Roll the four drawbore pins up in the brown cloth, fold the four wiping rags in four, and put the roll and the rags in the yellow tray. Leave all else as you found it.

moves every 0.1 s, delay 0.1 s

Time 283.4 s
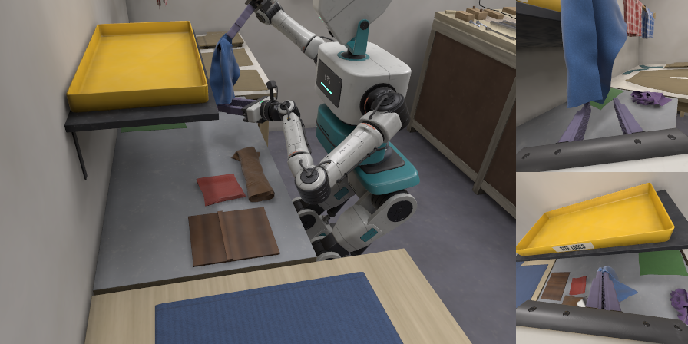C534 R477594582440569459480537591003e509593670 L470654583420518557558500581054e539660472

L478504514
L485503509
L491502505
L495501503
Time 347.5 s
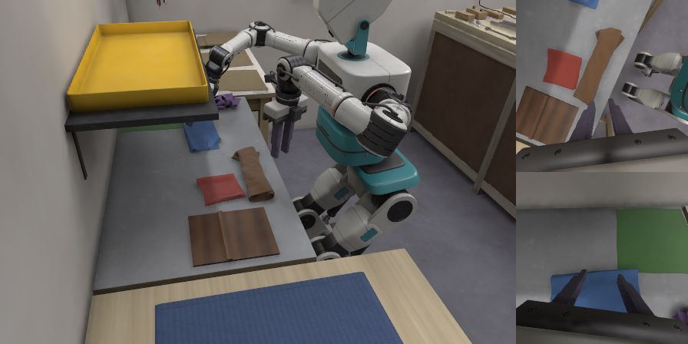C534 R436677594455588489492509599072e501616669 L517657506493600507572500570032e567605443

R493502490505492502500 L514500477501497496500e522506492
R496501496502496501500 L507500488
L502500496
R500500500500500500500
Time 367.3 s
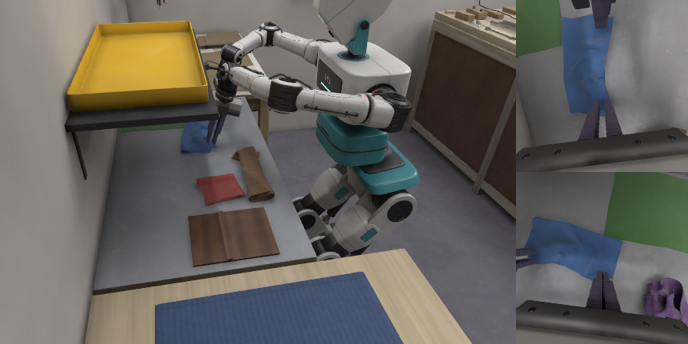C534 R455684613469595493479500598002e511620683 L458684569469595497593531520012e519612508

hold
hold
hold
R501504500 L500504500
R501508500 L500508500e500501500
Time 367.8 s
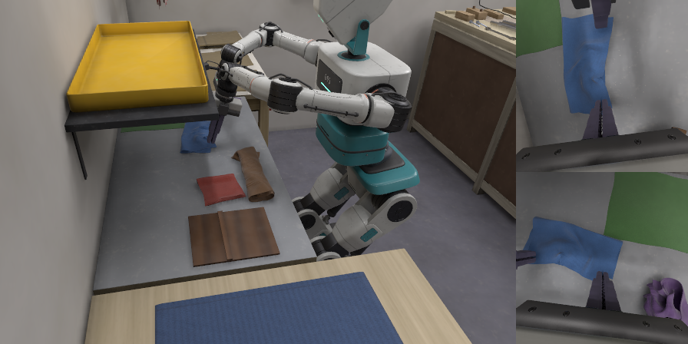C534 R455684613469595493479500598002e511620683 L458684569469595497593531520004e519612508

R500510500 L500510500e500502500
R500508500 L500508500e500502500
R500506500 L500506500
R500503500 L500503500
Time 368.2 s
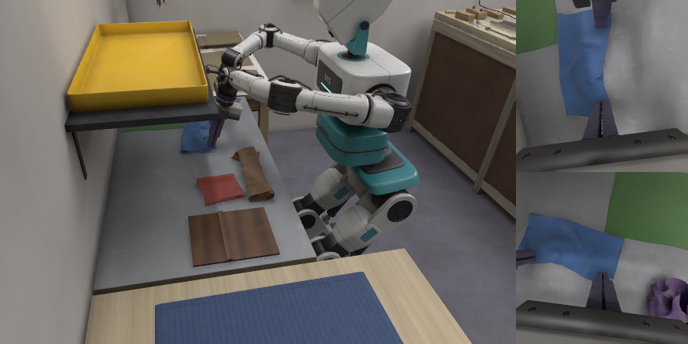C534 R455688613469595493479500598002e511621683 L458688569469595497593531520003e519613508

R499502501 L500502498
R498501503 L499502496
R497501505 L498502493
R496501505 L498502491
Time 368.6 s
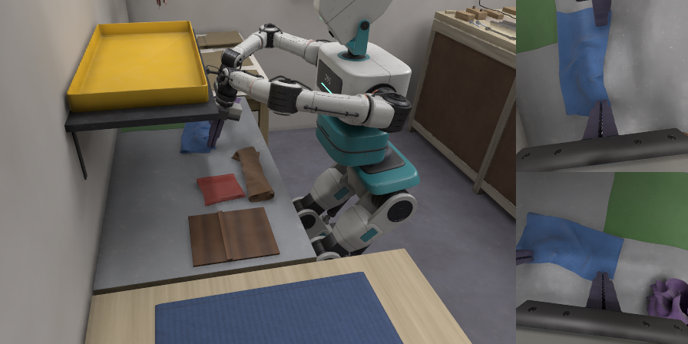C534 R455688613469595493479500598002e511622684 L458688568469595497593531520003e519613507

R496501504 L498502490
R495501504 L497502491
R495501503 L496502492
R495501502 L496502492
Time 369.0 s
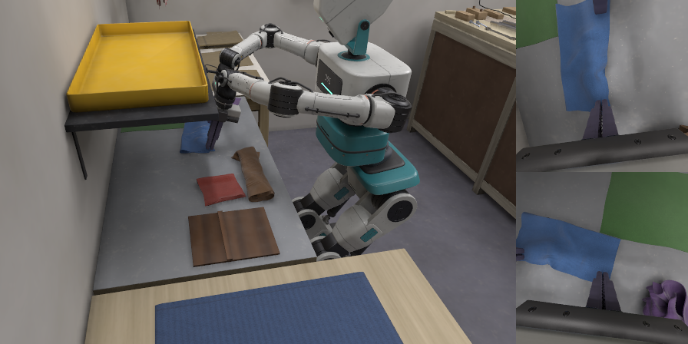C534 R453688615469595493479500598002e512622684 L457688564469595497593531520003e519613504

R494501502 L496502492
R494501502 L495502493
hold
R498501500 L498502498
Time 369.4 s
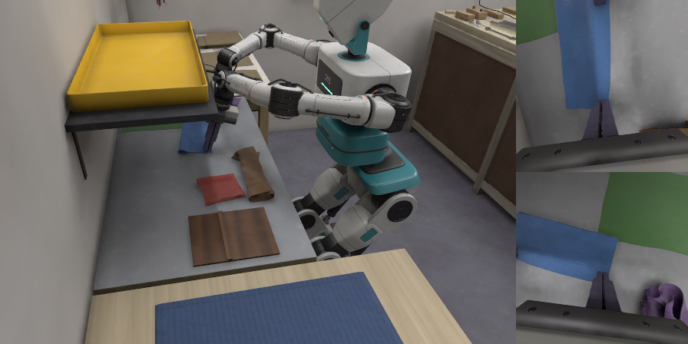C534 R451688616470595493479500598002e512622684 L455688562469595497593531520004e519614503

hold
hold
R500495500 L500497499
R500488500500500500507 L501491498
R499484498 L503483497501500499500
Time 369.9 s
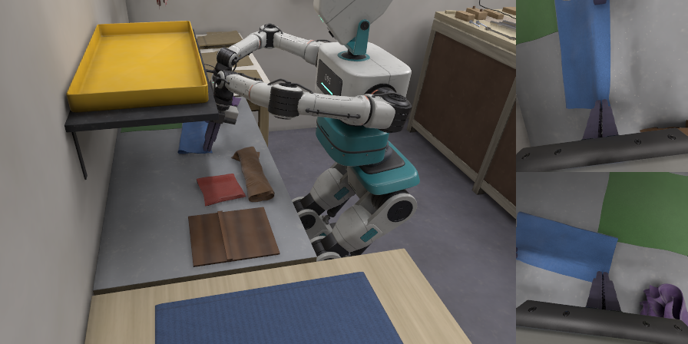C534 R451688616470595493479500598002e512622684 L455688561469595497593531520004e519614503

R498485496500501501518 L506479495501500498506
R493488489500503502500e493491492 L514477487501500497500
R489490483500504503512 L523476478501500496508
R485492476500504504500 L530476470502500495500e514483463
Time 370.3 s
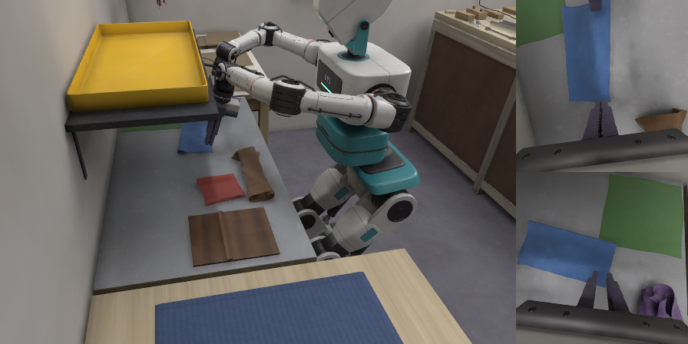C534 R449681614468595494481500598020e510619682 L459679558472596498594528521008e521609498

R482494474500505504512 L534478466502500494504e518485459
R482496474499505503500 L536480464502500494500e520488459
R482497476499504503507 L536482464501500494504
R484499479499502503500 L535484466501500494500
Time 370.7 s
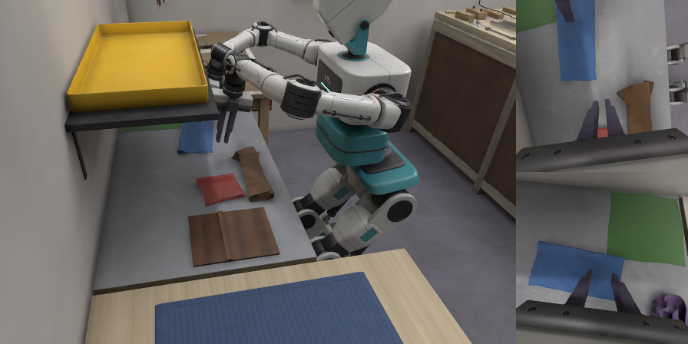C534 R442679603463593496488500599045e503617672 L473669544478598501595521521016e528603480

R487500482500500503507 L533487468501500494505
R488501484500500503500 L533488469502500494500
R488502485499500503506 L533489468502500493504
R488502486 L533490468501500493500e527498473
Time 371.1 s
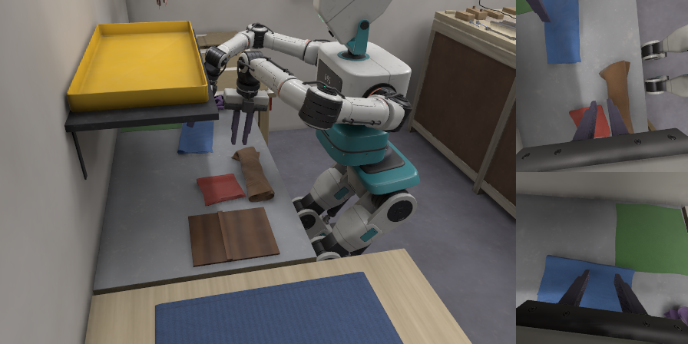C534 R436678595459591496490500599059e498617664 L488663530486599504597513522025e538602465

R488503487500500502507 L534490468501500494505
R489504487500500503500 L535492467501500494500
R490505488500500503503 L533494467501500494500
R491505492 L526496474501501495500
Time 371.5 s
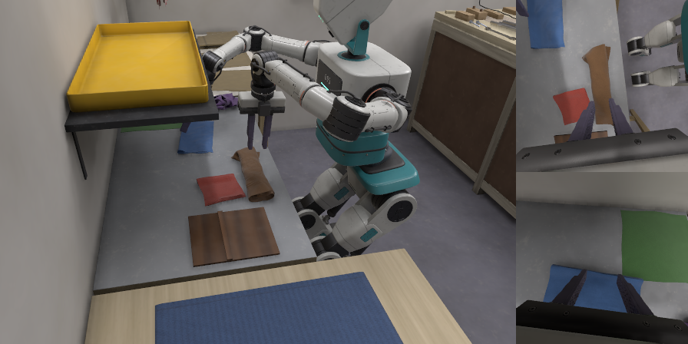C534 R431680589457590496490500600072e495618658 L500659518493600506597506522034e552602453

R494504495 L518497483
L510499491500500498500
R500501499
hold
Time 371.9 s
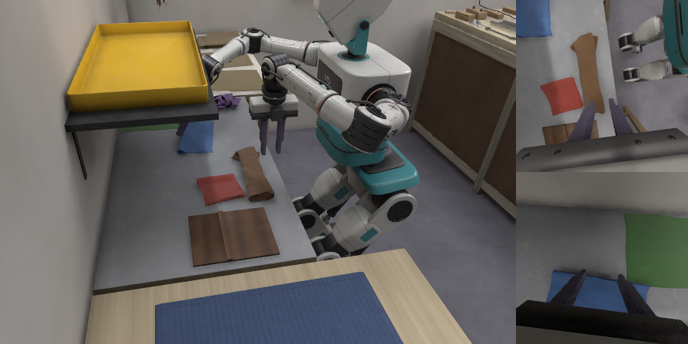C534 R428681586455589496490500600075e494619655 L511657508498600507598501521034e560605447

hold
R499504500
R499508499
R499510499
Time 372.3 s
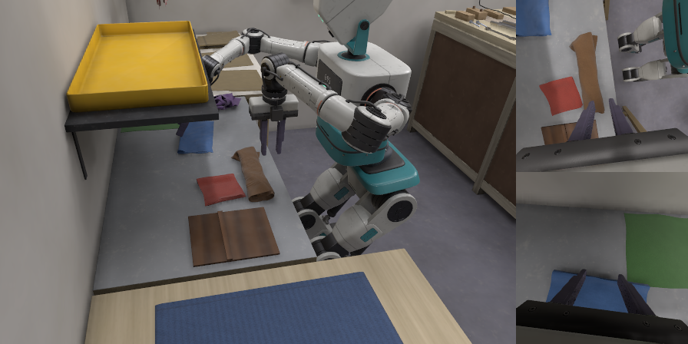C534 R428682586455589496490500600075e494619655 L511657508499600507598500521034e560605447

R499509500500500501500
R499509500
R499509500
R499507500
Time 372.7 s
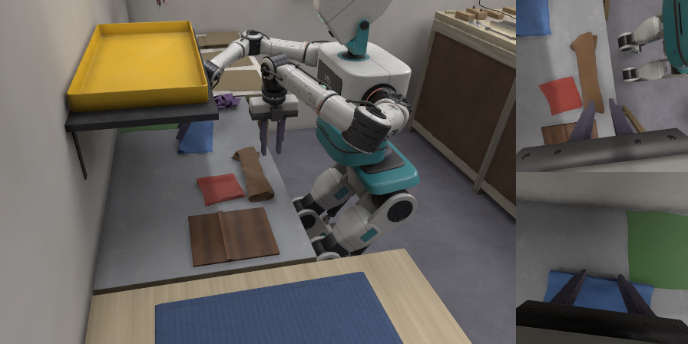C534 R428686586454589496490500599075e494621655 L511657508499600507598500521034e560605447

hold
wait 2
R500501500500500500493
hold
hold
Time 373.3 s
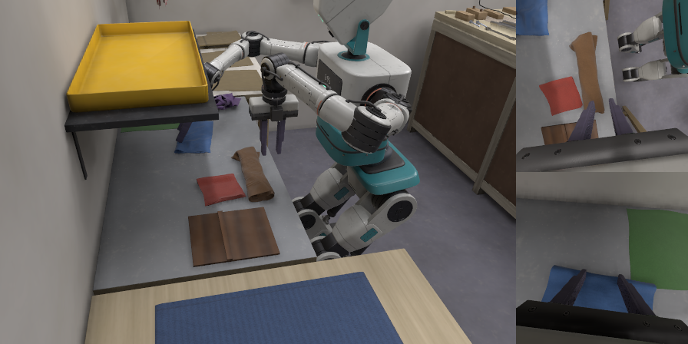C534 R427688586454589496490500599075e494622654 L511657508499600507598500521034e560605447

R500500500500500500490
hold
hold
R499501500500500500495
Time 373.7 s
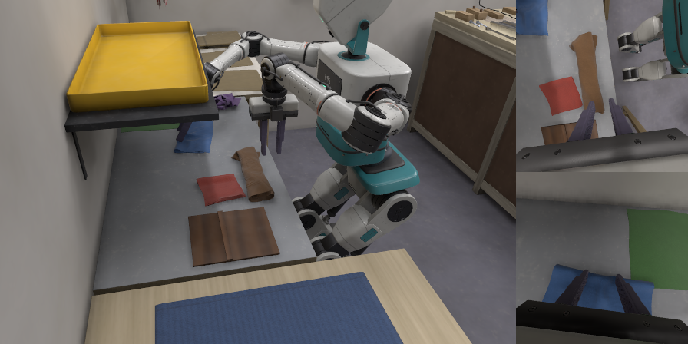C534 R427688586454589496490500599065e494622655 L511657508499600507598500521034e560605447

hold
R500500500
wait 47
R500501500500500500490
R500501500500500500490
R500500500500500500490
hold
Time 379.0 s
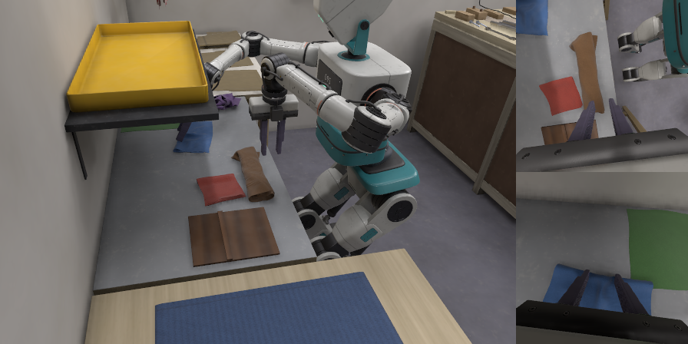C534 R427688586454589496490500599060e494622655 L511657508499600507598500521034e560605447

R500501500500500500490
hold
hold
R500500500500500499493
hold
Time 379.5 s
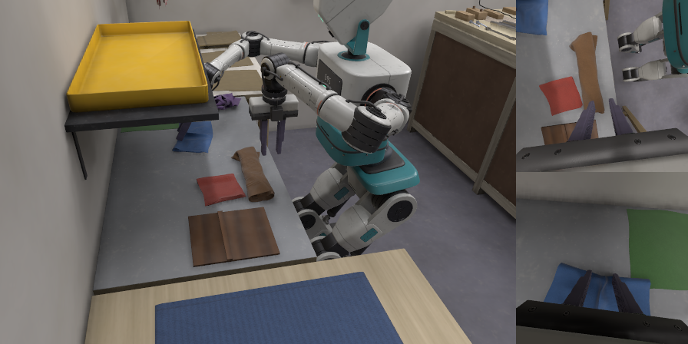C534 R427688586454589496490500599049e494622655 L511657508499600507598500521034e560605447

R500501500500500500500
hold
hold
R500500500500500500494
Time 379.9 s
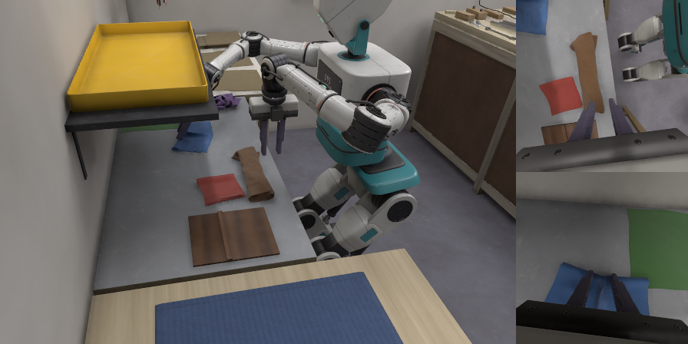C534 R427688586455589495490500599042e494622655 L511657508499600507598500521034e560605447

hold
hold
R499501500500500500490
R499501500500500500490
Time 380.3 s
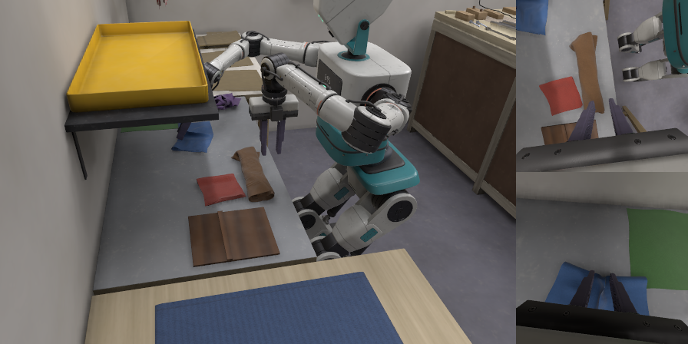C534 R427688586455589496490500599027e494622655 L511657508499600507598500521034e560605447

hold
hold
R500500500500500500492
hold
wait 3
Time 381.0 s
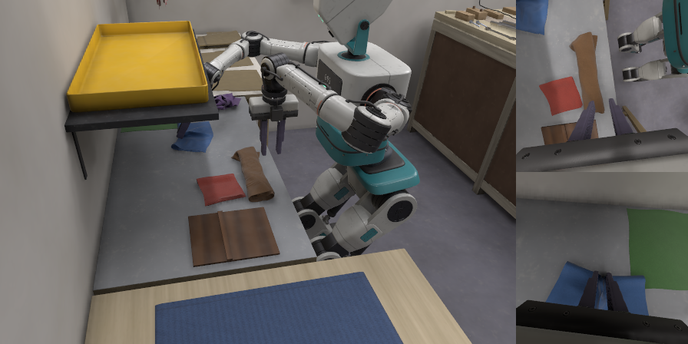C534 R427688586455589496490500599018e494622654 L511657508499600507598500521034e560605447

hold
R500501500500500500492
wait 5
R500498500500500500512
R500495500500500500521
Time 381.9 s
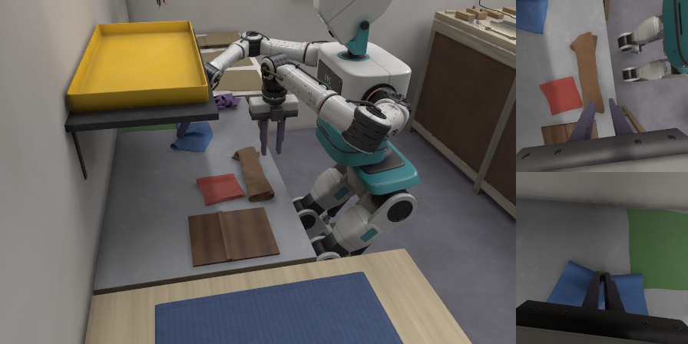C534 R427688586455589495490500599011e494622655 L511657508499600507598500521034e560605447

R500494500
R501495500500500500528
R504496501500500499500
R507496501500500498512
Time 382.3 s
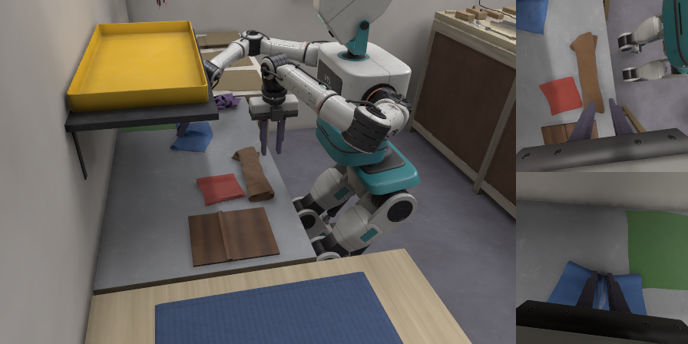C534 R428686586455589496490500599023e494621655 L511657508499600507598500521034e560605447

R511496501500500497500
R515497502500500497500
R517499502500500497500
R517500502501500497500
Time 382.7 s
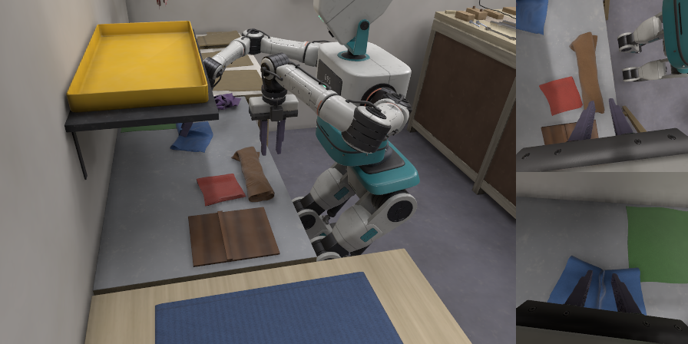C534 R432684586458591495490500599045e495620657 L511657508499600507598500521034e560605447

R516501502501500497500
R515502502500500498503
R512502502500500498500
R508503501
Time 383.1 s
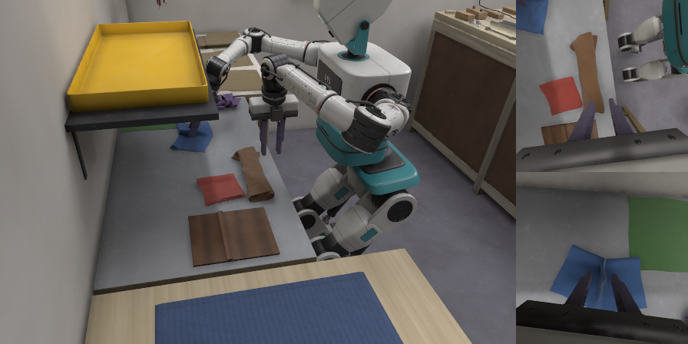C534 R439684587461592496490500599045e496619659 L511657508499600507598500521034e560605447

R504505500
R501507500
R500505500
hold
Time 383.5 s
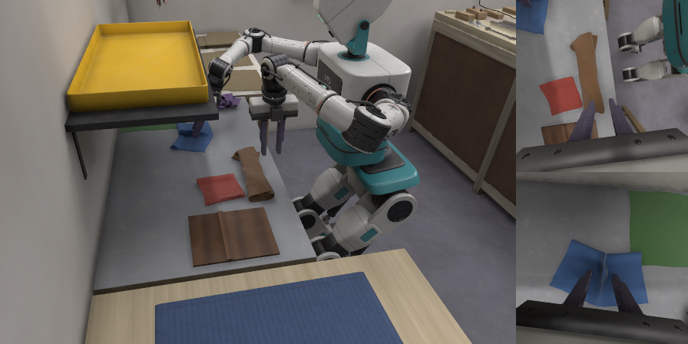C534 R442687588462592496490500600048e496620660 L511657508499600507598500521034e560605447

hold
R500500500500500500490
hold
hold
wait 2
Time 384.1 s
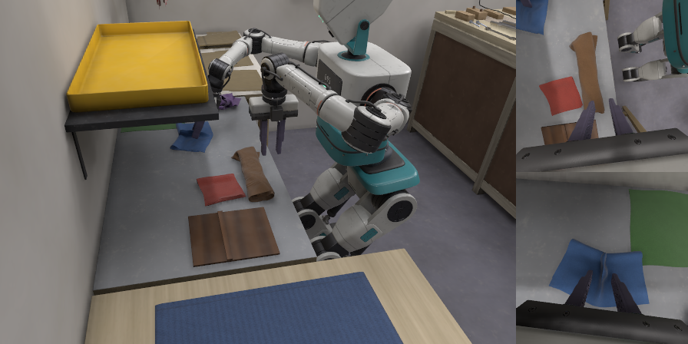C534 R442687588462593496490500600038e496620660 L511657508499600507598500521034e560605447

hold
R500500500500500500490
hold
R500500500500500500491
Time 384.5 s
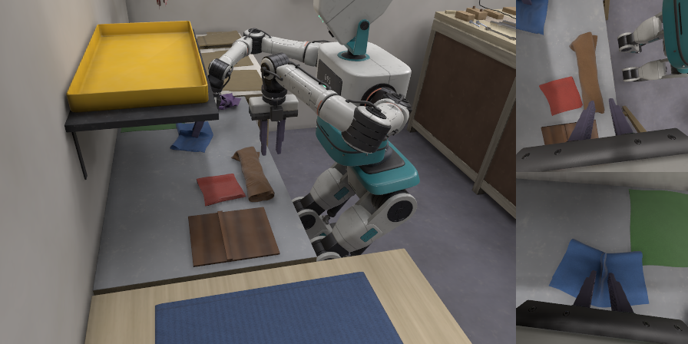C534 R442687588462593496490500600028e496620660 L511657508499600507598500521034e560605447

hold
R500500500500500500490
hold
hold
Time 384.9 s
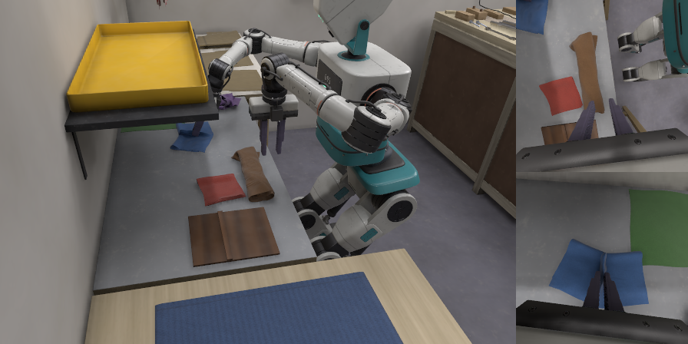C534 R442687588462593496490500600009e496620660 L511657508499600507598500521034e560605447

hold
R500500500500500500495
R500500500500500500495
hold
hold
hold
R500500500500500500490
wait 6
R500495500
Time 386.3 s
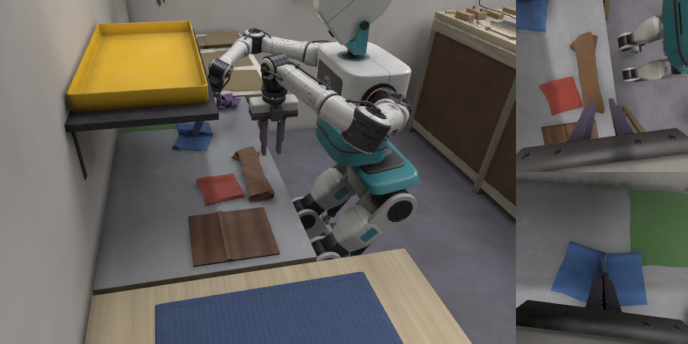C534 R442687588462592496490500600003e496620660 L511657508499600507598500521034e560605447

R501488500
R502482500
R502478501e502486501
R503474501
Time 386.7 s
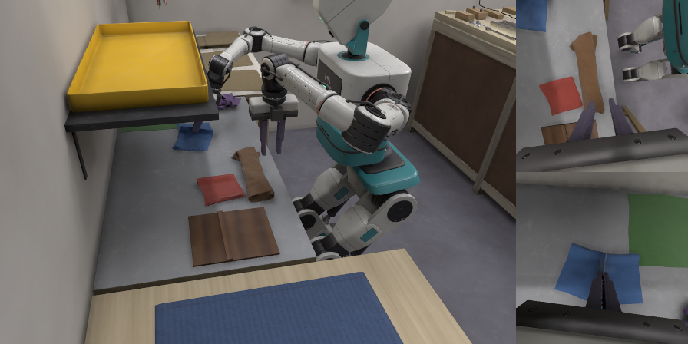C534 R442684588462592496490500599003e496618660 L511657508499600507598500521034e560605447

R504472500
R505470500
R506468500
R507470500
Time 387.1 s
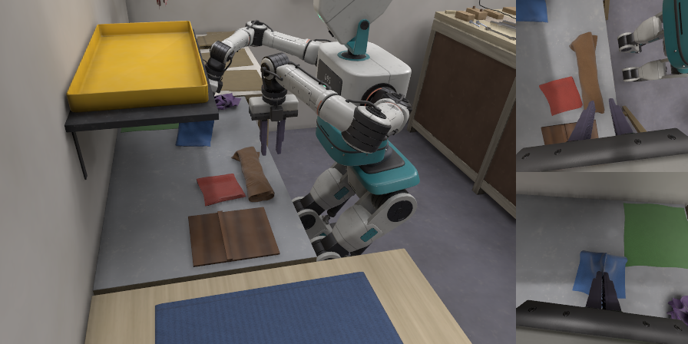C534 R444670588462592496490500600003e497612660 L511658508499600507598500521034e560605447

R507474499500500499500
R506481495498499499500
R506487490495498499500
R507492481493497499500
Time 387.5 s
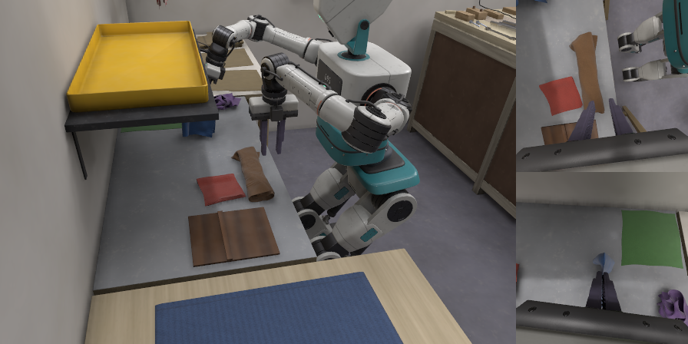C534 R446660587463593495490501599003e498608660 L511657508499600507598500521034e560605447

R509493472492497499500
R511495463491497499500
R511496460491497499500
R509497465493497499500
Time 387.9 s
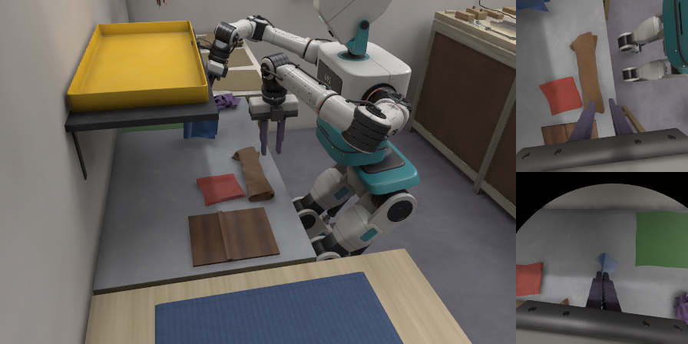C534 R450656578464592484486511598003e497608658 L511657508499600507598500521034e560605447

R506498475495498499500
R503500487
hold
hold
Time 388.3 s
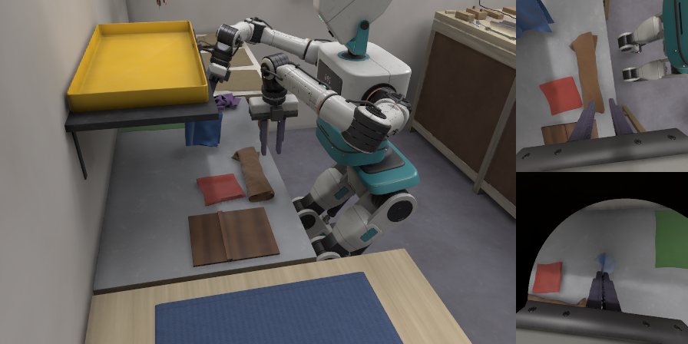C534 R454655564467591475483520596003e495608652 L511657508499600507598500521034e560605447

hold
hold
hold
hold
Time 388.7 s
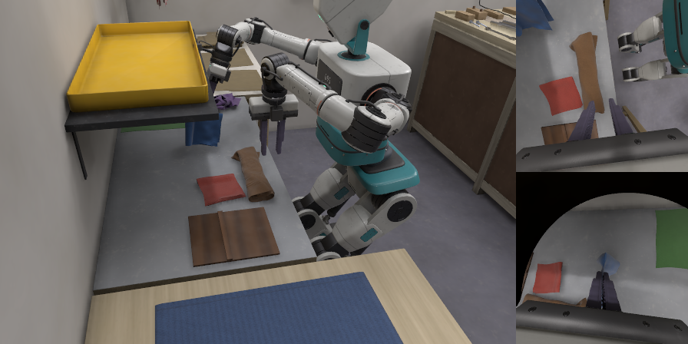C534 R453655564466591475483520596003e495609652 L511657508499600507598500521034e560605447

hold
hold
hold
hold
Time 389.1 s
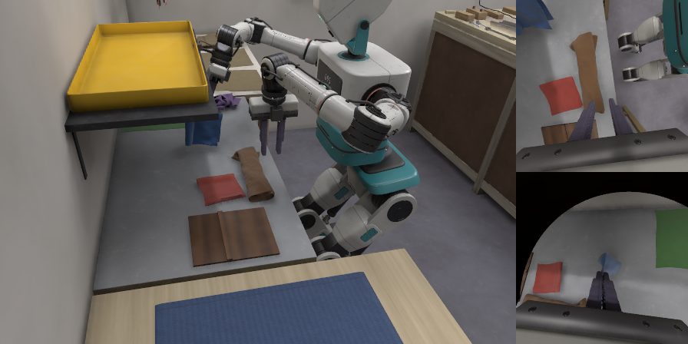C534 R453655564466591475483520596003e495609652 L511657508499600507598500521034e560605447

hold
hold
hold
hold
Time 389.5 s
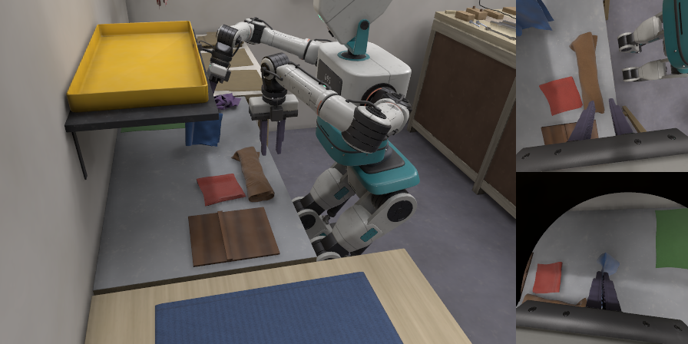C534 R453655564466591475483520596003e495609652 L511657508499600507598500521034e560605447

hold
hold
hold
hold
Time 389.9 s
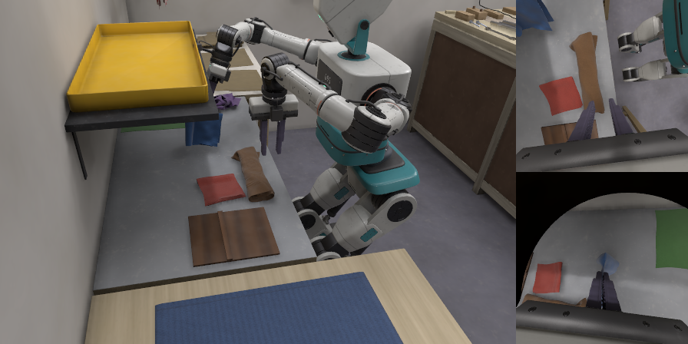C534 R453655564466591475483520596003e495609652 L511657508499600507598500521034e560605447

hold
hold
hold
R502499492497499500500
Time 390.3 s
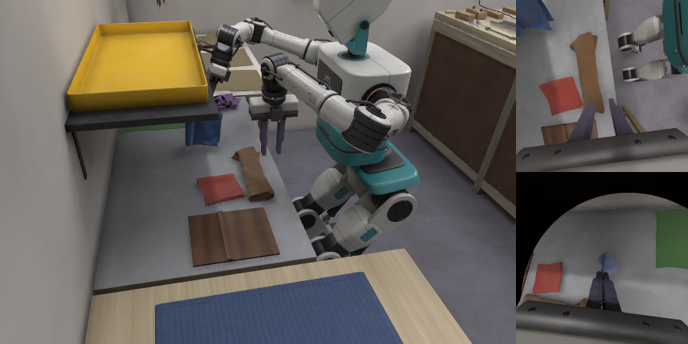C534 R453655564466591475483520596003e495609652 L511657508499600507598500521034e560605447

R504499483494499499500
R506500474492499498500
R507500468490499498500e497503492
R508499466489498498500
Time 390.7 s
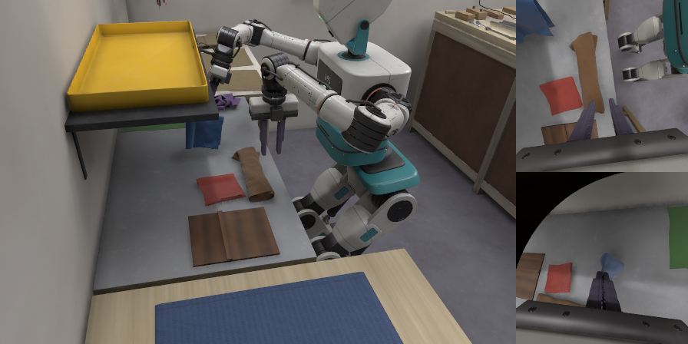C534 R455655556469589466482529594003e494610651 L511657508499600507598500521034e560605447

R508499467489498498500
R508500467489499498500
R507500467490499498500
R507502467490499499500
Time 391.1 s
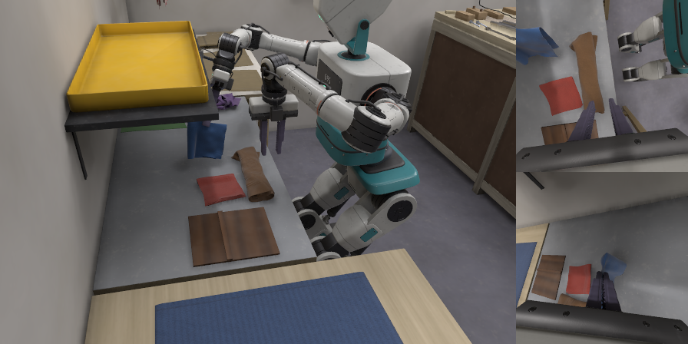C534 R459655541472583452481544588003e493613646 L511657508499600507598500521034e560605447

R507505468491500499500
R506505475493500499500
R504503484495500499500
R502501492
